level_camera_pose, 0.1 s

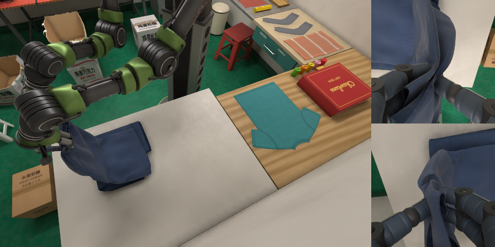R -442 582 350, 5 99 -13, 91 0 41, 1, tips 0 -6 142, 12 11 145, -12 12 146. L -384 563 218, -5 99 12, -91 0 -41, 0, tips 0 6 141, 12 -10 145, -12 -9 145. Base. Camera 865, 4 87 50, 100 -5 0
R390645337505599487591500541001t500500500i500500500m500500500 L404641305495599512409500459000t500500500i500500500m500500500 B500500500

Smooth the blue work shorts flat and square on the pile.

R389642338505599487591500541000t500522487i500480490m500479489 L403636305495599512409500459000t500480488i500519491m500519490
